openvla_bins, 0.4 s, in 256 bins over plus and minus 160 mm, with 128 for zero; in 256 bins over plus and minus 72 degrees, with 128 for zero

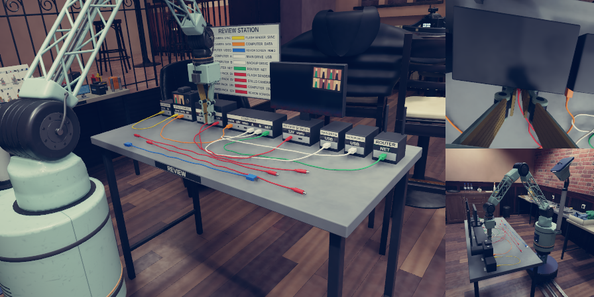R -62 -134 1546, 8 93 36, 73 19 -65, 11. Base. Camera 466, -8 -93 -36

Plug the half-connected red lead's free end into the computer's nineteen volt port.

128 128 128 128 128 128 37 128 128 128
